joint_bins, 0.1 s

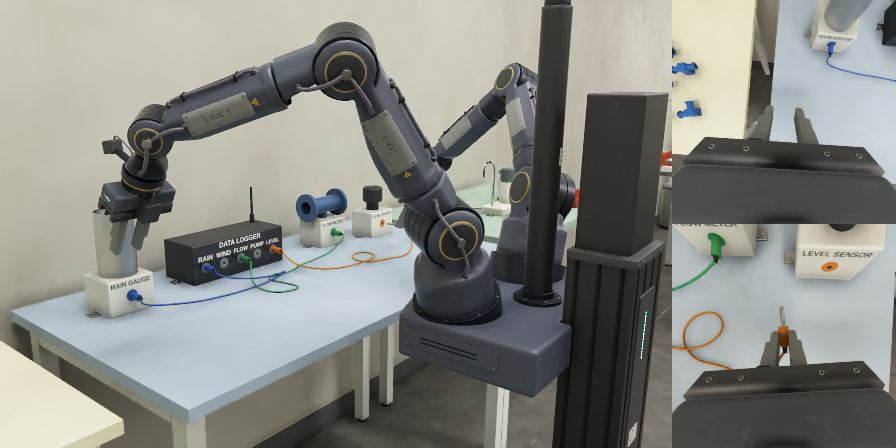R joints 33 35 11 93 -20 22 -22, 565 -394 830, 47 6 -88, 13 -99 0, 12. L joints 56 18 18 80 -2 49 -45, 467 561 979, 47 1 -88, 0 -100 -1, 30. Torso joints 455. Base. Camera -493 1116 1259, 64 -73 -23, -75 -66 -1

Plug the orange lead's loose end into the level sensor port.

131 134 128 116 130 132 127 1 128 128 128 128 128 128 128 70 128 128 128 128
